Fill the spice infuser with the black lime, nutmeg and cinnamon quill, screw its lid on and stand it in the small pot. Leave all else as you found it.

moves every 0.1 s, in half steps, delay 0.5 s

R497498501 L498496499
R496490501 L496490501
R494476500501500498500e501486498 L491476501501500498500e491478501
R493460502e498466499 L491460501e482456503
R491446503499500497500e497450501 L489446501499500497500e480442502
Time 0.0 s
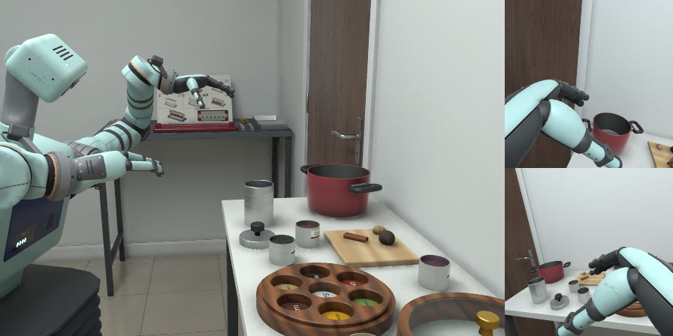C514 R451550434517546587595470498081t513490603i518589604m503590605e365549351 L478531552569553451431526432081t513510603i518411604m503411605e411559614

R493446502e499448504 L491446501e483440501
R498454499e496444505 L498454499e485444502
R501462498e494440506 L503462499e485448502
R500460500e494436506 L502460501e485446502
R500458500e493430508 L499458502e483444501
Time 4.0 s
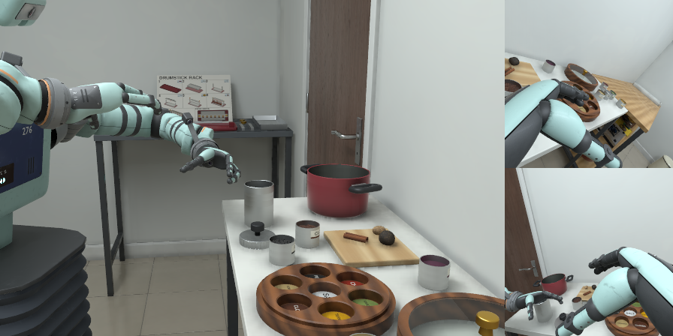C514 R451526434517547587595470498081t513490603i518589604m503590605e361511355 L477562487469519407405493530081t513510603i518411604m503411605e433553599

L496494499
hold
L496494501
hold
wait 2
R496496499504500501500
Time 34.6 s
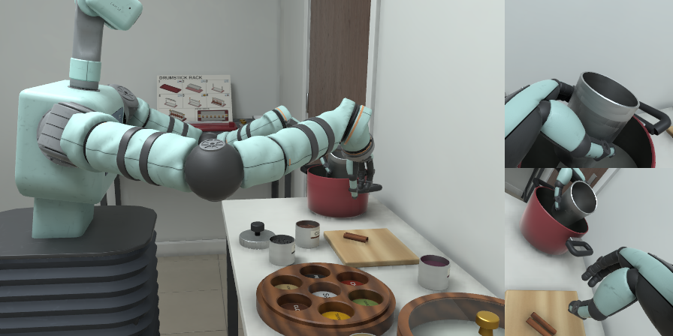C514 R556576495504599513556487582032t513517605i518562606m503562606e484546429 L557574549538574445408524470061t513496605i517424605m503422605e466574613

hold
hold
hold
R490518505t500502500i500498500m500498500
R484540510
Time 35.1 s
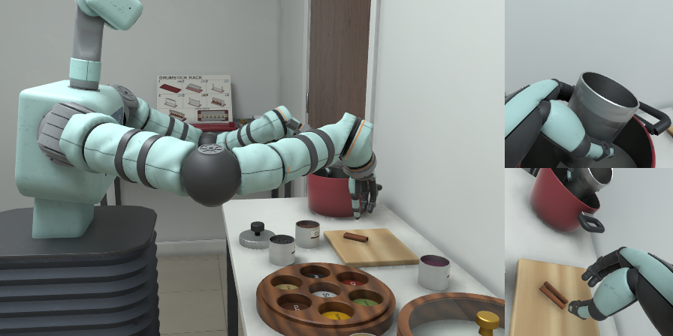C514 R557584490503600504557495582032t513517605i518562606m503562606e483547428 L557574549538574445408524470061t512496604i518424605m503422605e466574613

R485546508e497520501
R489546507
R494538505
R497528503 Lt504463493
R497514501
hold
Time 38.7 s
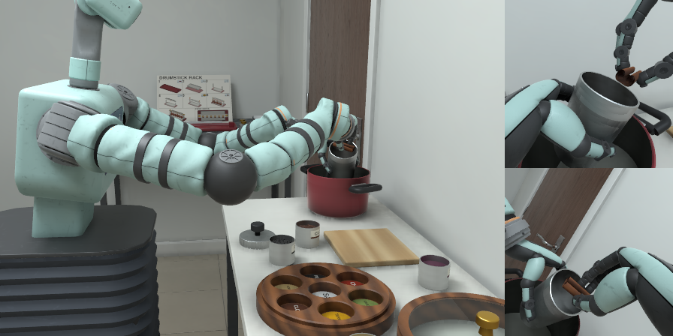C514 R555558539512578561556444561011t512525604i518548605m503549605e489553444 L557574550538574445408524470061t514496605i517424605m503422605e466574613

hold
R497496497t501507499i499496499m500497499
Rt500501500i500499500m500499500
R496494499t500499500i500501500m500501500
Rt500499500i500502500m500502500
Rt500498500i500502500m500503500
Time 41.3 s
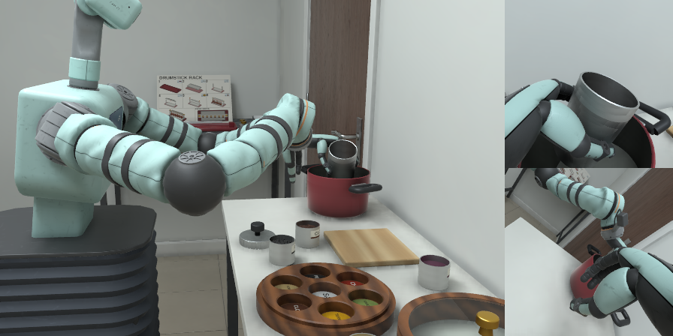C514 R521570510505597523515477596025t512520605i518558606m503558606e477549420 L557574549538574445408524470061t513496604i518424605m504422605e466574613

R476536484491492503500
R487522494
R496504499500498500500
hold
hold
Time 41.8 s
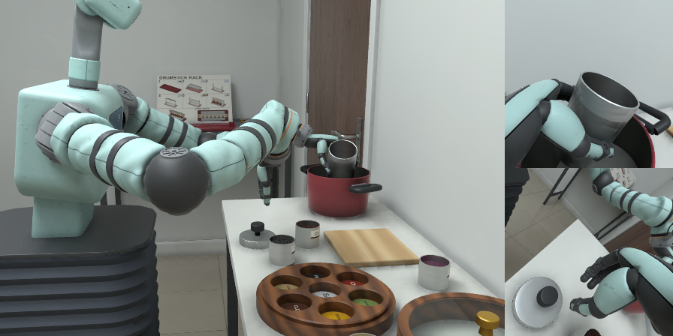C514 R506580499501600502494498600025t512520605i518558606m503558606e472546414 L557574549538574445408524470061t513496604i518424605m504422605e466574613

R493510502t501499500i499501500m500501500
R491526501t501494500i499507500m500507500
R491534501t500488500i500512500m500512500
R491536503t500484500i500516500m500516500
R493534502t500482499i500517499m500517499
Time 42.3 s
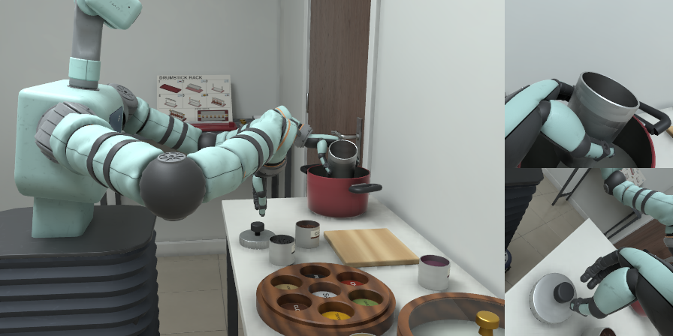C514 R504584497500600500491500600025t512520605i518558606m503558606e471548413 L557574549538574445408524470061t513496604i518424605m504422605e466574613

R496530501t500482499i500517499m500518499
R496526501t500485498i500513498m500514499
R496524501i500508499
R497520501
R497514501
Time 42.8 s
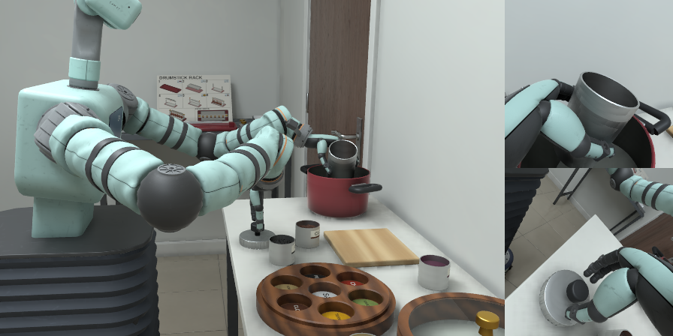C514 R503593497500600500491500600053t513507605i518572606m503573606e470552412 L557574549538574445408524470061t513496604i518424605m504422605e466574613

R497506501
hold
hold
hold
hold
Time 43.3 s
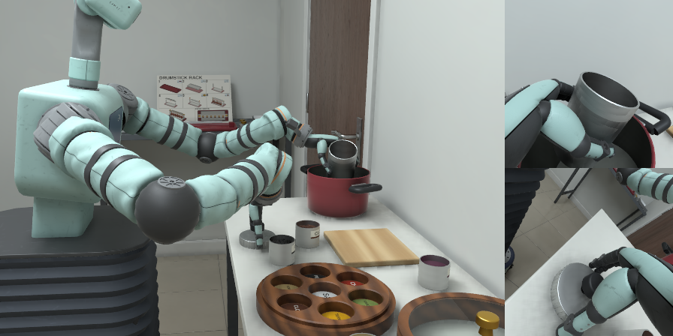C514 R502600497500600500491500600081t513490603i518589604m503589605e469556413 L557574549538574445408524470061t513496604i518424605m504422605e466574613

R498498499t500509501i500496501m501494500 L495476484498506499500
Rt500510501i500495501 L492456466497514497500
R498498499i500495501m500494501 L492444458494522494500
Rt500501500i500498500m500494500 L493440456492530493500
Rt500508501i500495501m500497500 L491440455490534491500
Rt501523500i500485502m500493500 L492442453490536491500
Rt501538497i499477502m500489500 L492450447493536489500
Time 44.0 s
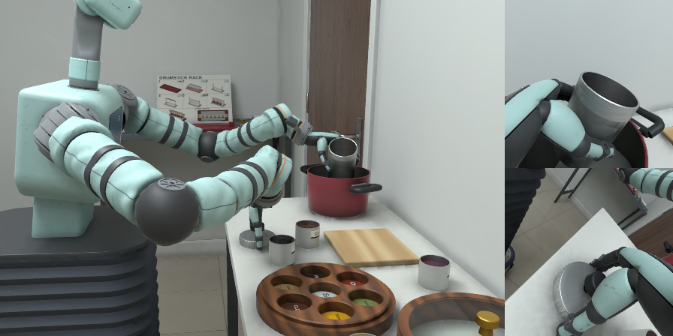C514 R502601497500600500491500600079t513494604i518587605m503586605e468557413 L556571547536574443407524473061t513496604i518424605m504422605e467573612

Rt502542495i499474502m500486500 L490462438495534488500
Rt502541494i499473501m500484500 L489486434495534488500
R497492501i499473500 L489508434497536489500
R501470503501496496500 L490528438498534487500
R508442502501492490500m501485499 L491538443498534487500
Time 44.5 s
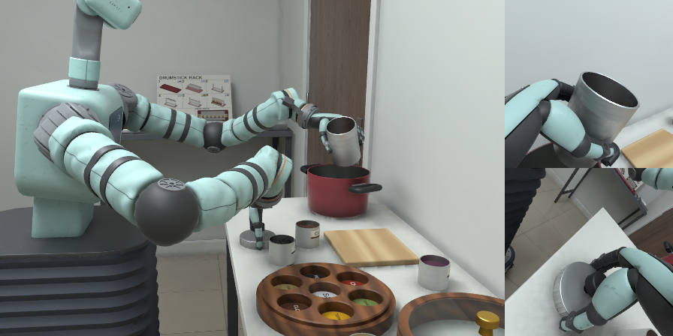C514 R502601497500600500491500600072t513499604i518583605m503583605e468557413 L554556533522567429405530499061t513496604i518424605m504422605e471565610

R518422502504486482500 L491544449500532487500
R530410503506480475500 L490542453500528485500
R539410504505478470500 L489534461501518490500
R544414506503476470500 L492524472501508496500
R548416507501476469500 L494510486
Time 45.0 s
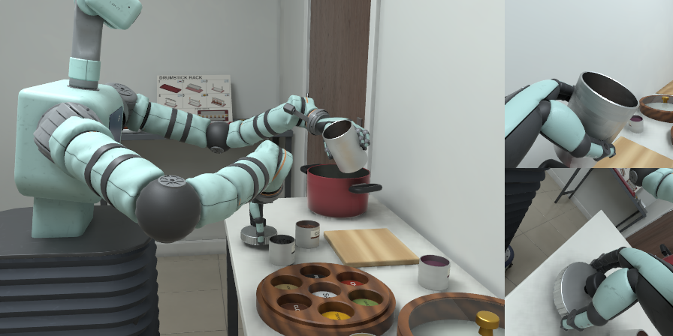C514 R503597497502600501489500599070t512499604i518582606m503582605e469556413 L552558515504563423414541529061t513496604i518424605m504422605e475564600

R548416507501478469500 L496500499
R546416506501480469500
R547416504499480468500 Lt504463493
R545420504497482470500t504541493i498474500
R541428504496484472500
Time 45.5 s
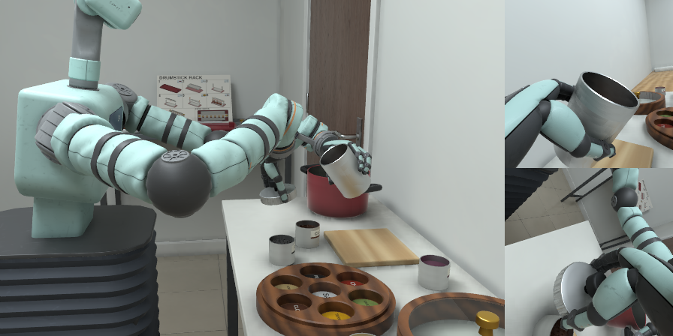C514 R515574498526596508469501595070t512499604i519582605m503582605e473547414 L550568503495563423424547544061t513496604i518424605m504422605e475568587

R532440504496486478500
R523454505493484481500
R511474504472458481500
R501490503449430482500
R497496503439416481500
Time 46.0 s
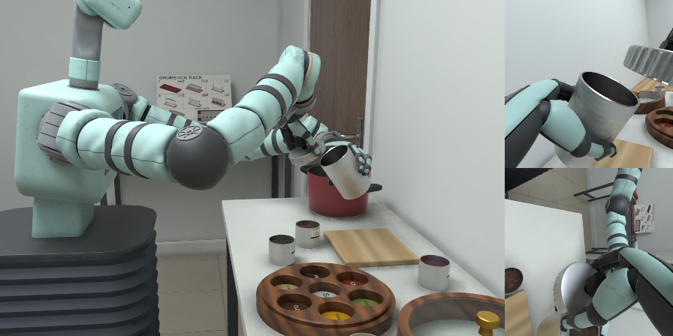C514 R529552499550585515453512587070t513500604i518582605m503582605e479539421 L550568503495564423424547544061t514497605i518424605m504423605e475568586

R494496505435414480500
R495496503435414480500t501540493
R495496503435414481500e507440552 Lt501463493
R496498501435414481500e496428541
R496496501435416480500e489434534
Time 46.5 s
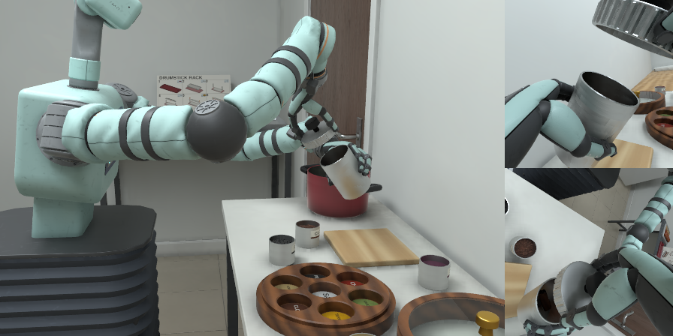C514 R534544500558580518427542554070t514500604i518583605m503583605e485531431 L550568503495564423424547544061t514497605i517424605m504423605e475568586

R496496501437416480500e487442527
R496498499436416482500e490462518
R498496499436414482500e495482509
R499498502442420484500e501502498
R511518504464452489500t500540493m502484499
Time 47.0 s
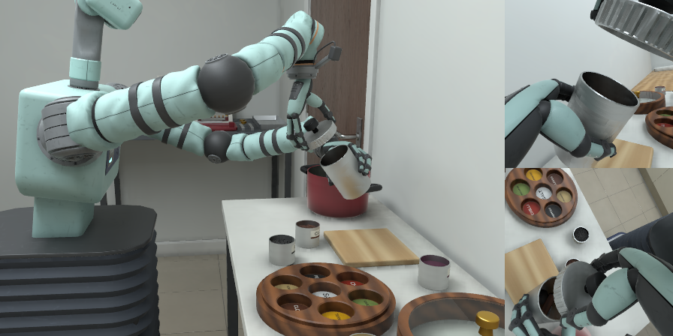C514 R534544500558579518433559455070t514500604i518583605m503583605e488515445 L550568503495564423424547544061t514497605i517424605m504423605e475568586

R523534507489484496500
R517526507
hold
hold
hold
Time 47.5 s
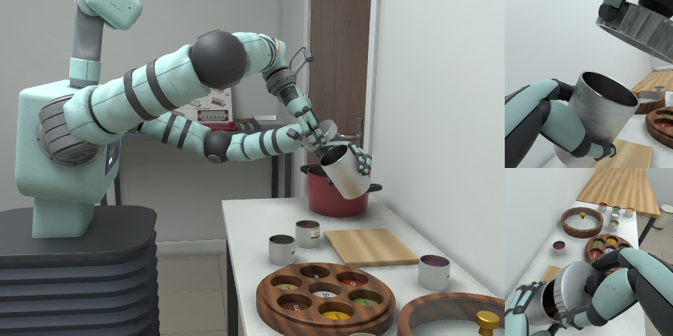C514 R535545500558580517500521402070t513500604i518583605m503583605e485505448 L550568503495564423424547544061t513497605i517424605m504423605e476568587

Rt504540494
hold
hold
L497496503
hold
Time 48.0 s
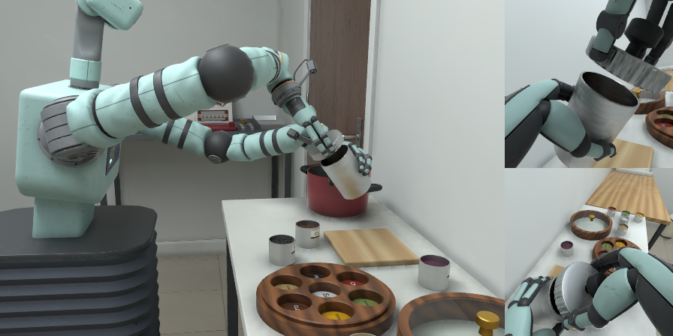C514 R538549501558580517503519402070t511500604i518583605m504583605e488511449 L550568503495564423424547544061t513497605i517424605m504423605e476568587

hold
hold
R508508502
R518520504499498502500
R517522505 Lt501463493
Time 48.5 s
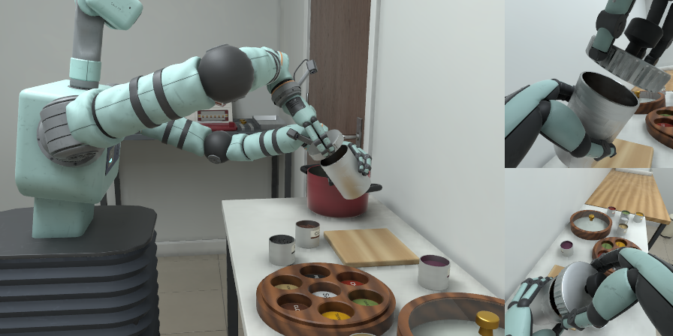C514 R538549501558580517503519402070t512500604i518583605m504583605e488511449 L550568504495564423424547544061t513497605i517424605m504423605e475568587

R513518504500500500500
R507512504
R503506503506506500500
R502502501527536507500
R500500500550570516500t505540494i498473500
R500498500561586519500
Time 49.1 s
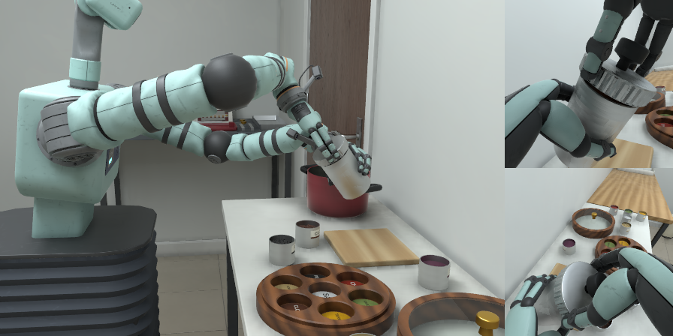C514 R541553502557580518503519402070t512500604i518583605m504583605e489515450 L550568504495564423424547544061t513496604i517424605m504423605e475568587

R498498499563588520500
R497496497563588520500
R497496497563588520500
R497498497563588520500
R496498499565588520500
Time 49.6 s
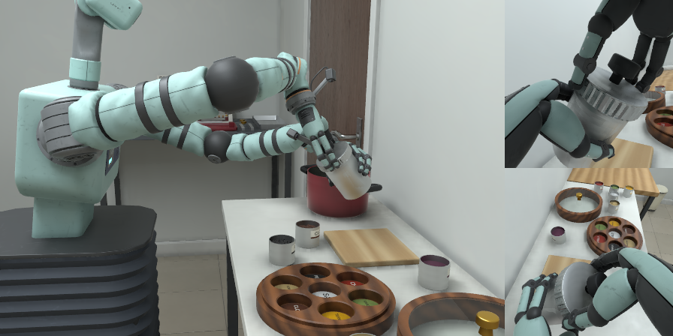C514 R543556502557580518475537411070t511500604i518582605m504583605e490515453 L550568504495564423423547544061t511496604i517424605m503422605e476568587

R496498499565590520500e486526439
R496498499563588520500 Lt504463493
R496498501563588520500
R496500501565588520500e468530429
R497498501565588519500
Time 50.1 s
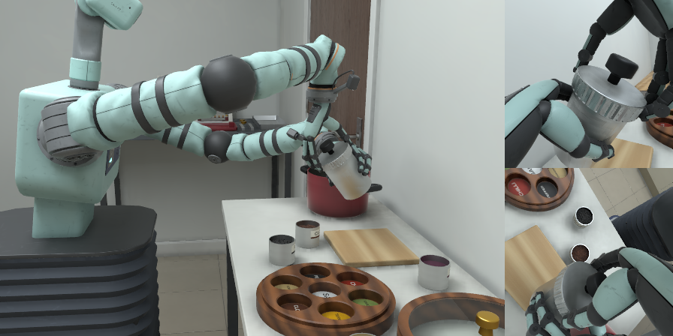C514 R543556502557580517420559490070t512500604i518582605m504583605e488515446 L550568504495564423423547544061t511496604i517424605m504422605e475568587

R497498503564586518500 L496494501499500497500
R497498503557574518500e465498458
R497498503550566516500
R497498503544562512500 L495494503
R494498505539552510500
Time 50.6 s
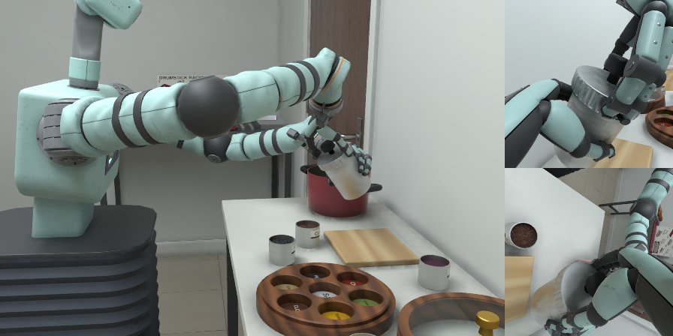C514 R543557502557580517445523580070t513500604i518582605m504583605e481522427 L550568504495564423423547544061t512496604i517424605m503422605e475568587

R494500506536544511500
R496500507534542511500e506570487
R497498503536550511500e513594493
R499498504548568515500
R499498504560582517500
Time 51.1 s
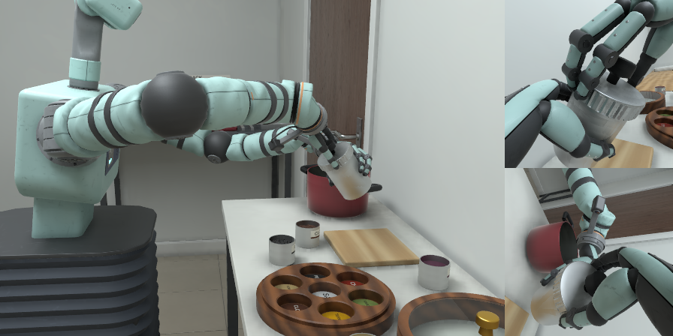C514 R543557502557580516512472595070t515500604i518583605m504583605e471519416 L551568503495563423424547544061t512496604i517424605m503422605e475568586

R499494504564588516500
R501496504564590518500 Lt505463493m500514499
R501496504561590519500e553570590
R499498504553578517500
R497498503529544507500
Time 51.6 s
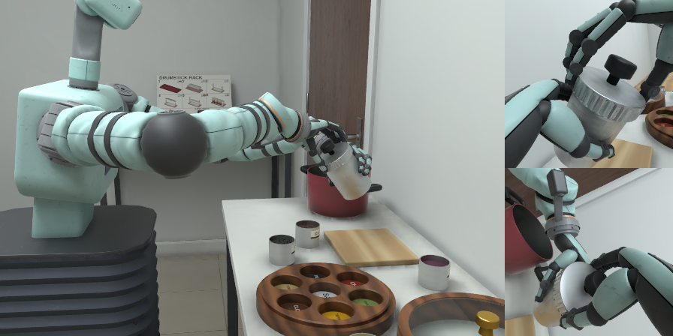C514 R543557502556581517558447562070t514500604i518582605m504583605e472535414 L550568503495563423424547544061t512496604i517424605m504422605e475568587

R497496503508514502500
hold
Lt502463493m500514498
Rt501527498i498483501m501490500
Rt500506501i499496501m500498500
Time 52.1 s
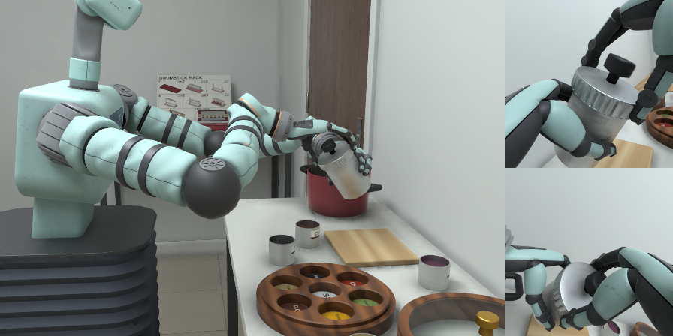C514 R543557503557580519581450468070t514500604i518582605m504582605e484555432 L551568504495563423424547544061t514496604i517424605m503423605e476568587

R497498503t500499500i500501500m500501500
Rt500499500i500501500m500501500
Rt501500500i500502500m500502500 Lt501463493i501525498
Rt501499500i500502500m500503500
R494492500496496499500t501495500i500505499m500506500
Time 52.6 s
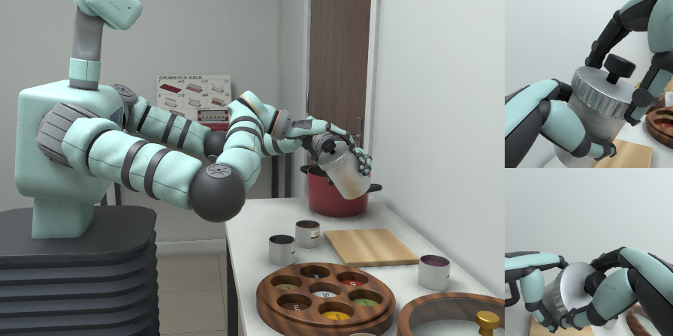C514 R543557503557580518579452461071t514499604i518583605m504583605e485557434 L550568504495563423424547544061t514496604i517424605m502423605e476568587

R487482496489484496500t500492499i500503499
R483476495475468492500t499494499
R488484498458442487500t499498499
R494494500444420484500e453438418
R496496499439412481500
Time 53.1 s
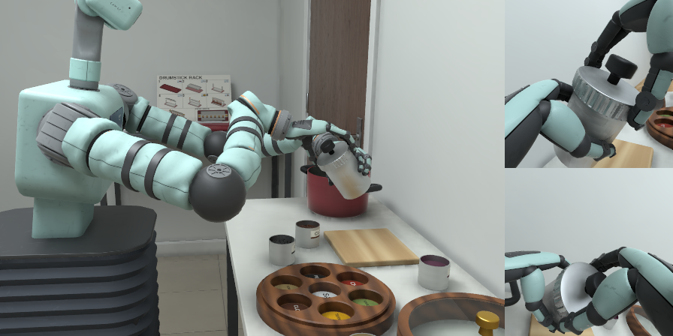C514 R543557503557580518579452462078t514495604i518586605m504586605e485557435 L550568504495563423424548544061t513496604i518424605m503423605e475568587

R494498498439412481500
R496498501443418482500
R497496503446422485500e481412488
R497496501452432487500
R501492498460440487500
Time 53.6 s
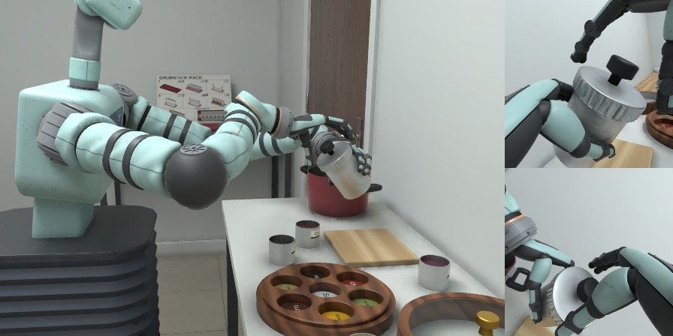C514 R541554502557581517577441523081t513489603i518589604m504590605e478546420 L550568504495563423424548544061t512496604i518424605m503422605e475568587

R501492498462444488500e510470516
R500494500454436486500e527498527
R495496503445420483500
R494496505439412481500
R496496505437410480500e552492569
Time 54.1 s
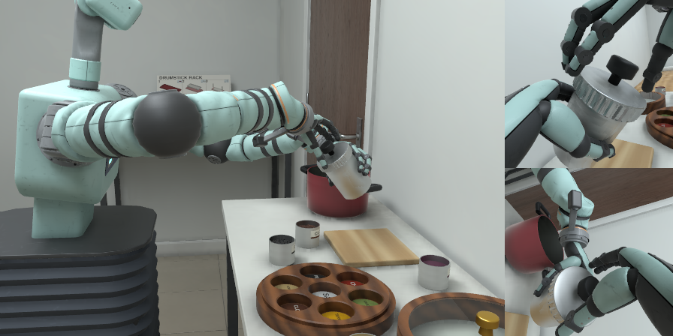C514 R541554501557581516526464589081t513489603i518589604m504590605e470526412 L550568504495563423424548544061t512496604i518424605m503422605e475568587

R496496505436412482500
R495496503436412482500
R496496501435412480500
R497496501435414480500m500499500e527468580
R497496501435414480500
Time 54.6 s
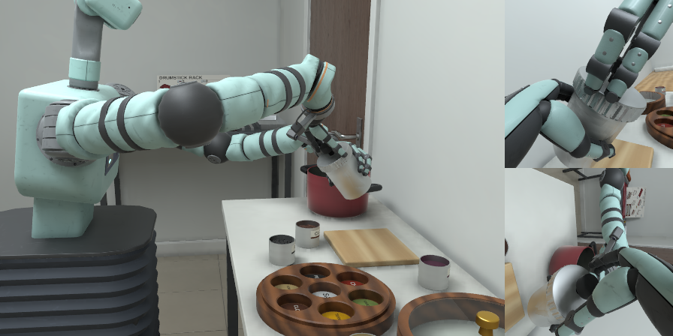C514 R541554501557580518456512589081t513489603i518589604m504590605e477523420 L551568503495563423424548544061t512496604i518424605m503422605e475568587

R497496503436414478500
R497496501436414478500
R497496501435414480500
R497496501435414480500
R497498501436414478500
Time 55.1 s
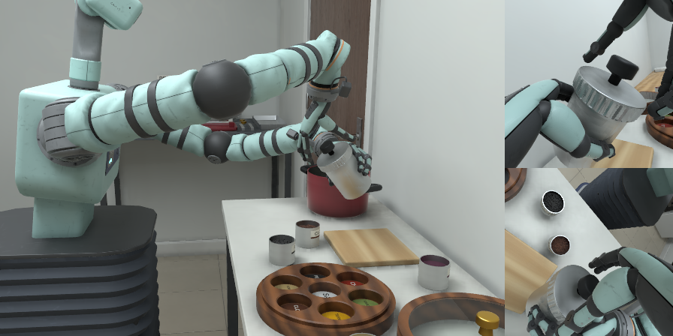C514 R541554501557580519418556508081t513489603i518589604m504590605e487516440 L550568503495563423424548544061t512496604i518424605m503422605e475568587

R503506503449432482500
R513516506466454489500
R511516506483476495500
Lt504463493i498525498m501514499
R497498501
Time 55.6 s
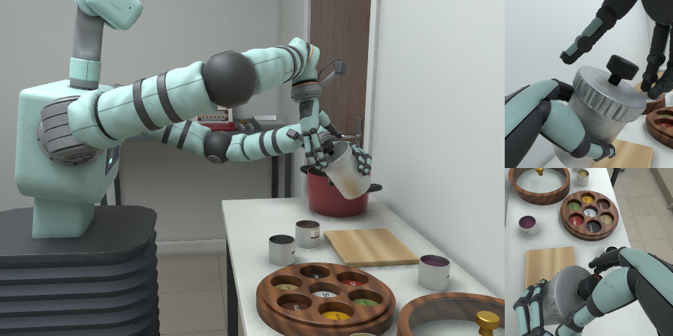C514 R541553501556580518462545419081t513489603i518589604m504589605e489513451 L550568504495563423424548544061t512496604i518424605m503422605e475568587

hold
Rt500503501i499498501m500498500
Rt500507501i499491501m500494500
R497498501t500506501
Rt500500501i500499501m500494501
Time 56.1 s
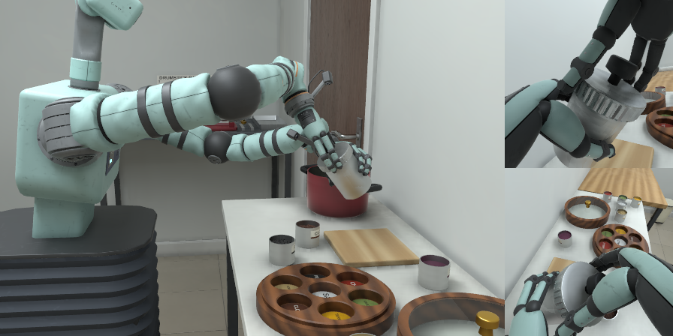C514 R544557502557580518493526404081t513489603i518589604m504589605e491519452 L551568504495563423424548544061t513496604i517424605m503422605e475568587

R498498499m500494500
hold
Rt500510503i500489502m500498500
Rt500526503i499480502m500495500
Rt501540501i499473501m500490500
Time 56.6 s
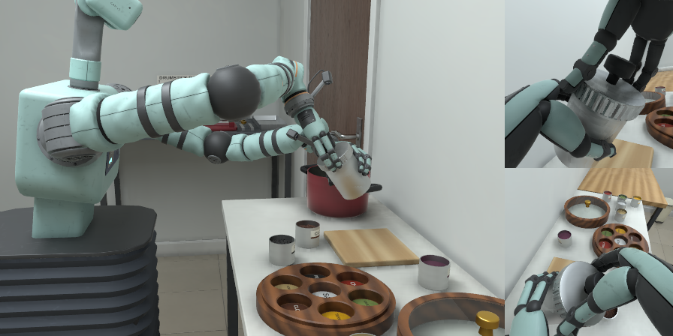C514 R544557502557580518492527404080t513491603i518583605m504584605e491519452 L550568504495563423424548544061t513497604i517424605m503423605e475568587

R497498503517524505500t501541501m500489500
R497500501542558513500
R497500501556578516500t503538500m500488499
R498498499558582516500m500487499
R498498499559582519500
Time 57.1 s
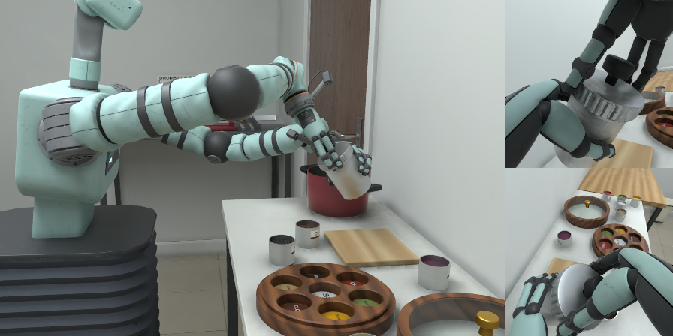C514 R544557502557580518492527404076t512492604i518582606m504579605e491519452 L550568504495563423424548544061t512497604i516424605m503422605e475568587

R498498499559582519500
R498498499559582519500
R498500499559582519500
R498500499559582519500
R498498499559582519500
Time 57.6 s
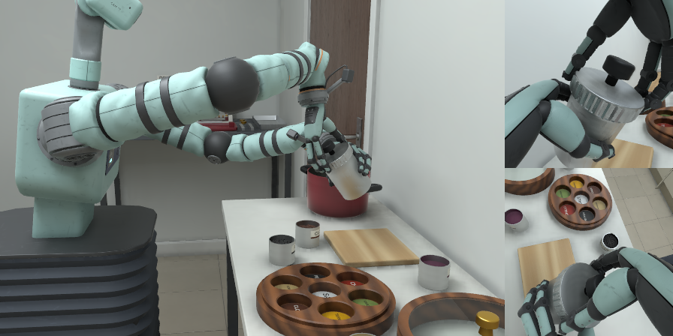C514 R544557502557580517439556445072t512496605i518580606m503580605e490516452 L550568504495563423424548544061t512497604i516424605m503423605e475568587

R497498501560582517500e477532434
R497500501560580517500t504536500i498477500 Lt501462493i501525498m501513498
R497500501561580519500e466528435
R497498501561582519500
R497498501560582517500
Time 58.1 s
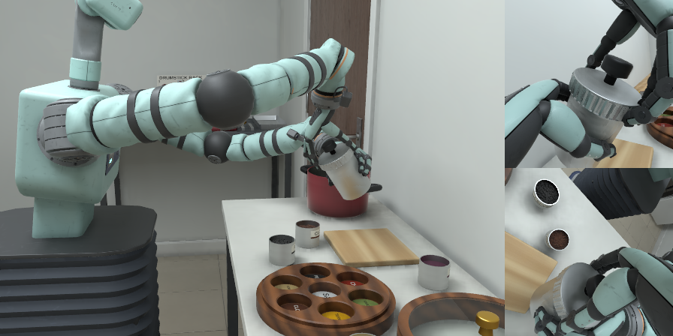C514 R544557502557580517421549537072t512496605i518580606m503580605e488520440 L551568504495563423424547544061t514497604i516424605m503423606e475568587

R499500502560582517500
R499500502554572515500
R496500505546560513500e483498482
R494500506541554511500t499536500e496550486
R496500505544560514500e506592494
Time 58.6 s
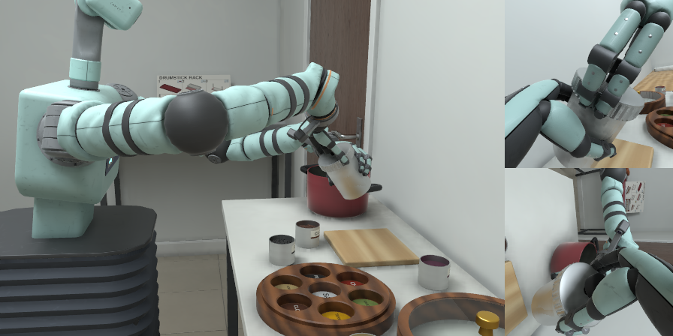C514 R544557502557581516475498597072t514496605i518580606m503580605e478526422 L551568504495564423423547544061t513497604i516424605m503423605e476568587

R499498502552572514500
R501498503557580514500
R501496503558582514500
R499496502560584515500
R499496502558586516500e543572583
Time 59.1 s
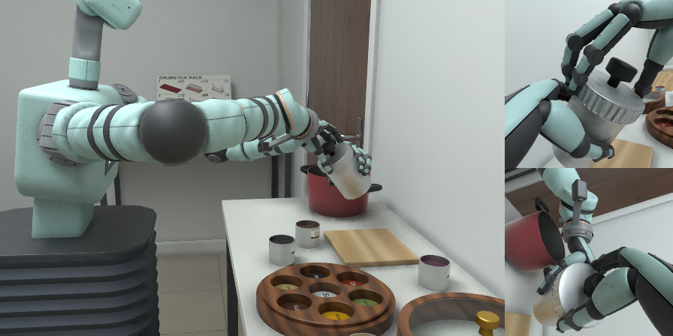C514 R543558503556581517538457582072t514496605i518580606m503580605e472528413 L550568504495564423424547544061t511496604i517424605m503423605e476568587

R500496500543564511500
R501496498520530504500t512536501
Rt515536501m499485500
Rt518536501m498485500
R499498497500506500500 Lt506465494i500524498
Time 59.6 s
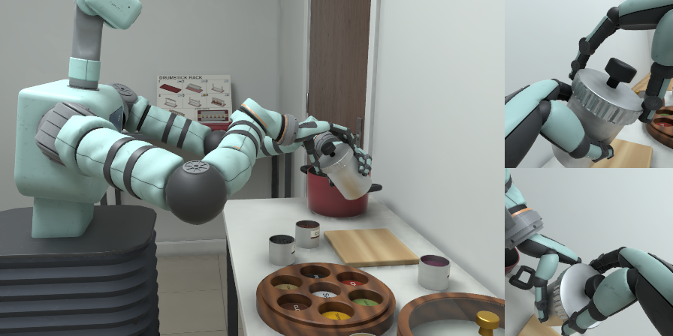C514 R543558503556581519582442504072t507496604i520580606m505581605e478552422 L550568503494564423424547545061t510496604i517424605m504422605e475568586

Rt519536501i494478500 L498494508t503483499i500512500m500507499
Lt501500500i499500500m500499500
L498492508t500501500i499498500
R498496499m500488499 Lt500502500i500498500m500496500
Rt499536500m501489499 Lt500501500i500498500m500497500
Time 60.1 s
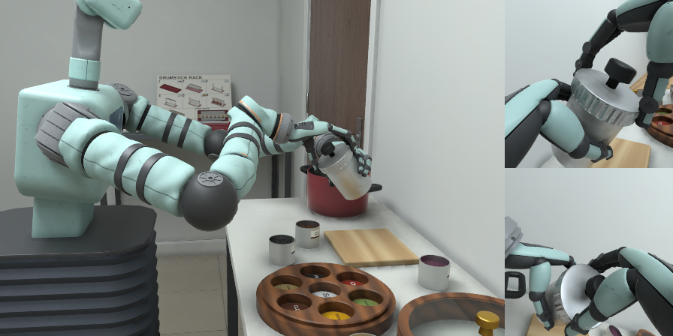C514 R543557503557580519582446481072t505496604i521579606m506581606e482559430 L550568503493565424424546546061t509496604i518424605m504422605e476567586

Rt495535500 Lt500502500i500497500m500496500
Rt493535500i500477500m502490499 L496488511t502510500i500490500m500492500
Rt492535500m503489499 L498476527t503512499i500490499m500492500
L500460546t503508499m500494500
Rt494535500i500477500 L501444563
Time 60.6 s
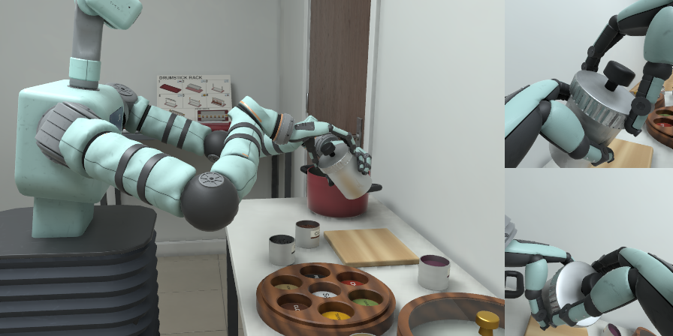C514 R544558503557580518582446480071t524496605i515580606m502578606e482559431 L550568504495564423424547544066t509499604i517422605m504421605e475568587

R498484514498498499500 L498434573502500501500
R500468534496494501500t496535500 L495426576504500499500
R501456549491486503500 L493422575504500499500
R500448554486476506500 L491422575504500501500
R501446557484470505500 L492422573504500499500
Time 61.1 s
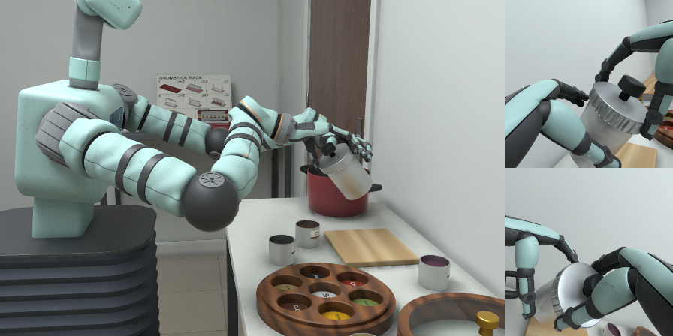C514 R544558503557580518582446479071t517496605i516580606m502579606e482559431 L551562511495563423424548544081t512511603i517411604m504411606e476567591

R503450558486470506500 L490422570504502499500
R502456559486470506500e520454536 L490420570504502499500
R502464566486468506500 L492420571504500499500
R503476570486468506500 L492426567504500499500
R504490573487468507500t499534500i499477500m502486499 L491432560504500499500
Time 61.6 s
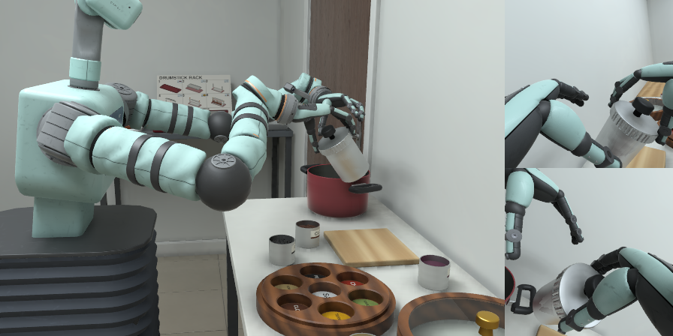C514 R545548514552584518586448495072t513496605i517580606m503580606e487553438 L550542532496566425423546545081t512511603i517411604m504411606e476557605

R505502571489468507500 L492444552
R504510566490468505500 L494454540504500501500
R502518555492474504500 L495470523
R501524538496486501500 L496486507
R500518521
